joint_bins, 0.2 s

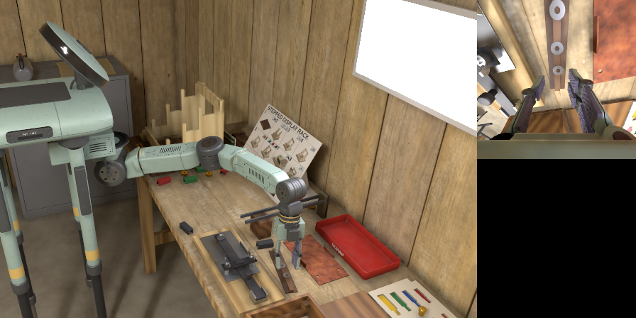R joints 23 103 95 55 73 86 -153, 637 -547 70, -4 -14 -99, 97 -25 0, 42. Torso joints 610. Base. Camera -14 -1487 1051, 39 78 -48, 90 -43 4

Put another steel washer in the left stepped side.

128 125 130 128 130 125 129 90 128 128 128 128
